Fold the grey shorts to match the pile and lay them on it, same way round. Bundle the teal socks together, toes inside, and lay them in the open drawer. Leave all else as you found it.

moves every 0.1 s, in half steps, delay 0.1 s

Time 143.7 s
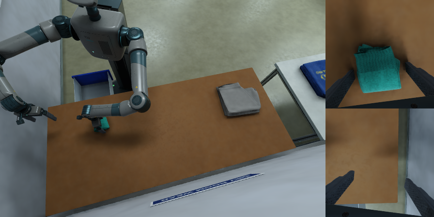C567 R310766334500600500400500493124e261691403 L393803338501600500466500594124e474710344

hold
hold
L502498501500502500494
hold
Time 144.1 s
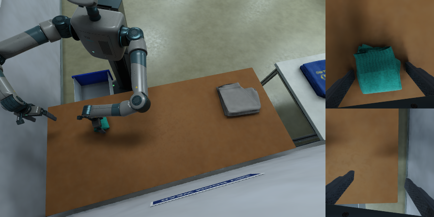C567 R310766334500600500400500493124e261691403 L393803338501600500466500594118e474711344

hold
hold
L500498502500500502492
hold
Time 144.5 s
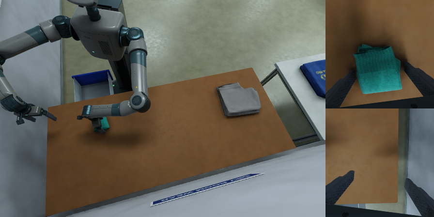C567 R310766334500600500400500493124e261691403 L393803338500600500466500594110e474710344

hold
hold
L502500501498498500492
hold
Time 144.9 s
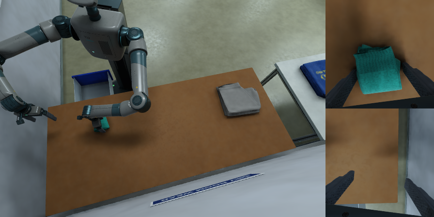C567 R310766334500600500400500493124e261691403 L393803338500600500466500594102e474711344

hold
L502498501500500500500
hold
L500498502500500500492
hold
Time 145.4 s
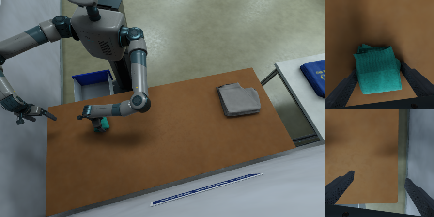C567 R310766334500600500400500493124e261691403 L393803338500600500466500594094e474711344

hold
L502498501
L502498501500500500492
hold
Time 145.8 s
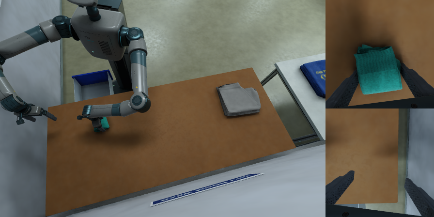C567 R310766334500600500400500493124e261691403 L393803338500600500466500594086e474711344

hold
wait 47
L502498501500500500490
L502498501500500500490
hold
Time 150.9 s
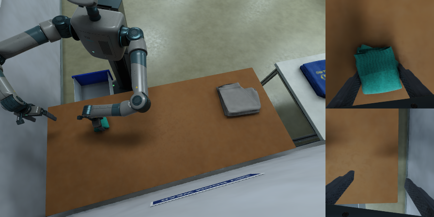C567 R310766334500600500400500493124e261691403 L393803338500600500466500594076e474711344

hold
L502498501500500500493
hold
hold
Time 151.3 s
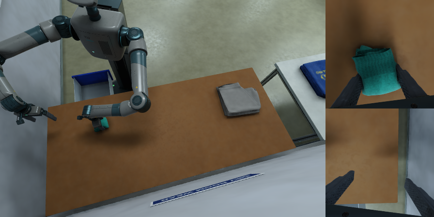C567 R310766334500600500400500493124e261691403 L393803338500600500466500594069e474711344

L500498502
L500498502500500500491
hold
hold
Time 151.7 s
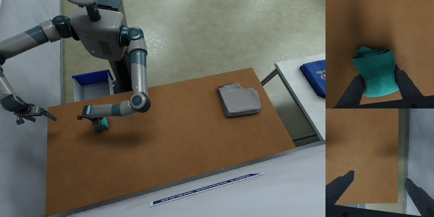C567 R310766334500600500400500493124e261691403 L393803338500600500466500594061e474711344

hold
L502498501500500500492
hold
hold
hold
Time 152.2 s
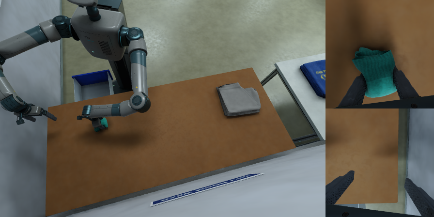C567 R310766334500600500400500493124e261691403 L393803338500600500466500594053e474711344

hold
hold
L502498501498500500490
L502498501498500500490
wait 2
L500494502
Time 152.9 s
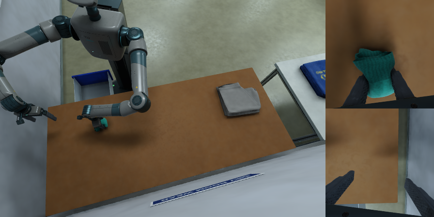C567 R310766334500600500400500493124e261691403 L393803338500600500466501594043e474711344

L500488502e498490499
L500476502e500482498
L502464501e501476498
L503450503e501472498
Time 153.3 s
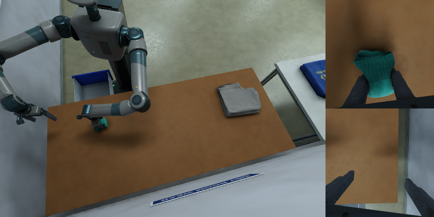C567 R310766334500600500400500493124e261690403 L393799338500600499466501594043e474708344

L503440503e501468498
L501434504e501464498
L500434508e506462499
L500444508
